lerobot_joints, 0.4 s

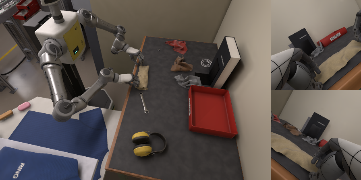R joints 44 63 -72 130 -10 -60 95, 602 -153 954, 45 20 -87, 86 15 49, 20, tips 16 33 134, 25 69 136, 7 69 136, -11 69 131. L joints 37 42 -61 130 -7 -76 77, 588 67 955, 44 -19 -88, -87 15 -46, 20, tips 16 -33 134, 25 -69 135, 7 -69 136, -11 -69 131. Torso joints 718. Base. Camera 775 -879 1820, -14 61 -78, 98 22 -1
{"right_j1.pos": 44.2, "right_j2.pos": 63.0, "right_j3.pos": -72.4, "right_j4.pos": 130.1, "right_j5.pos": -9.7, "right_j6.pos": -59.6, "right_j7.pos": 95.3, "right_grip.pos": 19, "right_thumb_x.pos": 15.6, "right_thumb_y.pos": 32.7, "right_thumb_z.pos": 134.1, "right_index_x.pos": 25.1, "right_index_y.pos": 68.8, "right_index_z.pos": 135.7, "right_middle_x.pos": 6.9, "right_middle_y.pos": 68.6, "right_middle_z.pos": 135.5, "right_ring_x.pos": -11.4, "right_ring_y.pos": 69.3, "right_ring_z.pos": 131.1, "left_j1.pos": 37.2, "left_j2.pos": 41.5, "left_j3.pos": -61.1, "left_j4.pos": 130.2, "left_j5.pos": -7.1, "left_j6.pos": -75.7, "left_j7.pos": 76.7, "left_grip.pos": 19, "left_thumb_x.pos": 15.6, "left_thumb_y.pos": -32.7, "left_thumb_z.pos": 134.1, "left_index_x.pos": 24.8, "left_index_y.pos": -68.8, "left_index_z.pos": 135.5, "left_middle_x.pos": 6.7, "left_middle_y.pos": -68.5, "left_middle_z.pos": 135.5, "left_ring_x.pos": -11.2, "left_ring_y.pos": -69.2, "left_ring_z.pos": 131.3, "t1.pos": 717.6, "forward.pos": 0.0, "left.pos": 0.0, "turn_left.pos": 0.0}

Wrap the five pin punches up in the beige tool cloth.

{"right_j1.pos": 50.0, "right_j2.pos": 68.4, "right_j3.pos": -72.3, "right_j4.pos": 133.0, "right_j5.pos": 1.7, "right_j6.pos": -57.5, "right_j7.pos": 94.0, "right_grip.pos": 31, "right_thumb_x.pos": 14.1, "right_thumb_y.pos": 25.0, "right_thumb_z.pos": 134.1, "right_index_x.pos": 25.1, "right_index_y.pos": 76.5, "right_index_z.pos": 135.7, "right_middle_x.pos": 6.9, "right_middle_y.pos": 76.4, "right_middle_z.pos": 135.5, "right_ring_x.pos": -11.4, "right_ring_y.pos": 77.0, "right_ring_z.pos": 131.1, "left_j1.pos": 42.6, "left_j2.pos": 41.3, "left_j3.pos": -57.3, "left_j4.pos": 132.4, "left_j5.pos": 5.1, "left_j6.pos": -83.1, "left_j7.pos": 76.2, "left_grip.pos": 31, "left_thumb_x.pos": 14.1, "left_thumb_y.pos": -25.0, "left_thumb_z.pos": 134.1, "left_index_x.pos": 24.8, "left_index_y.pos": -76.5, "left_index_z.pos": 135.5, "left_middle_x.pos": 6.7, "left_middle_y.pos": -77.3, "left_middle_z.pos": 135.5, "left_ring_x.pos": -11.3, "left_ring_y.pos": -77.4, "left_ring_z.pos": 131.3, "t1.pos": 718.1, "forward.pos": 0.1, "left.pos": -0.2, "turn_left.pos": 0.0}
